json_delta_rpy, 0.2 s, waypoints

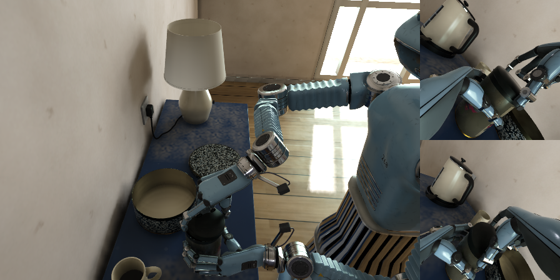R 569 165 154, 10 6 -99, 87 49 12, 61, tips 16 30 128, 16 147 127, 7 68 66, -10 64 58, -22 62 52. L 569 170 84, 61 -78 -10, -79 -62 -1, 97, tips 16 -32 129, 25 -146 128, 7 -146 127, -11 -146 122, -28 -143 107. Camera 543 591 776, 4 -77 -64, -100 -7 2

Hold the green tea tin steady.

{"right": {"position": {"x": 4.6, "y": 3.0, "z": -0.4}, "rotation": {"roll": -0.3, "pitch": 0.3, "yaw": 0.0}, "grip": 0.43, "thumb": {"thumb_x": 0.0, "thumb_y": 5.6, "thumb_z": 1.0}, "index": {"index_x": 0.2, "index_y": -9.0, "index_z": 2.0}, "middle": {"middle_x": 0.0, "middle_y": 0.1, "middle_z": 0.5}, "ring": {"ring_x": -0.3, "ring_y": -0.1, "ring_z": 0.1}, "little": {"little_x": 0.2, "little_y": -0.4, "little_z": -0.3}}, "left": {"position": {"x": 0.1, "y": -0.1, "z": -0.2}, "rotation": {"roll": -0.1, "pitch": 0.1, "yaw": 0.0}, "grip": 0.76, "thumb": {"thumb_x": 0.0, "thumb_y": -4.5, "thumb_z": 0.8}, "index": {"index_x": -0.2, "index_y": 4.9, "index_z": 1.2}, "middle": {"middle_x": -0.1, "middle_y": 2.8, "middle_z": -0.2}, "ring": {"ring_x": 0.0, "ring_y": 2.0, "ring_z": 0.8}, "little": {"little_x": 0.0, "little_y": 0.0, "little_z": -0.1}}}
